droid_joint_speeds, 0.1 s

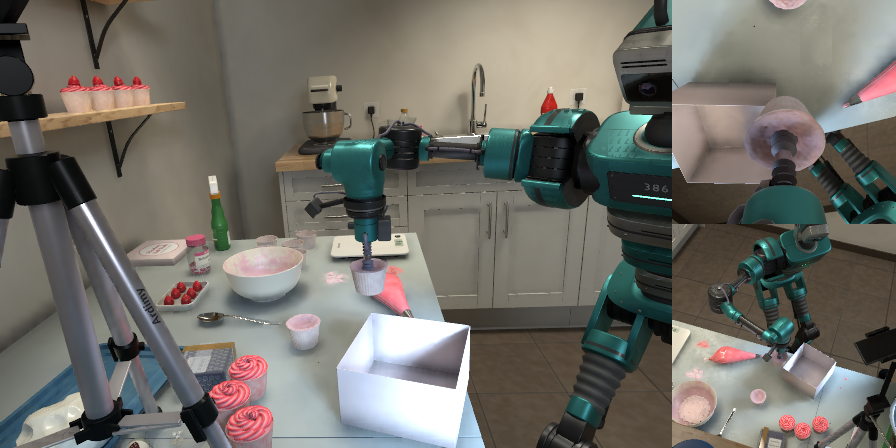R joints 131 65 -98 89 -85 93 72, 459 -316 171, 0 0 -100, -75 -66 0, 0. Torso joints 359. Camera 958 201 477, -61 -73 -30, -75 66 -7

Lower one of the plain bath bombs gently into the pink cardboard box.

[-0.10, -0.56, 0.07, -0.16, 0.03, -0.06, 0.40, 1.00, 0.000]
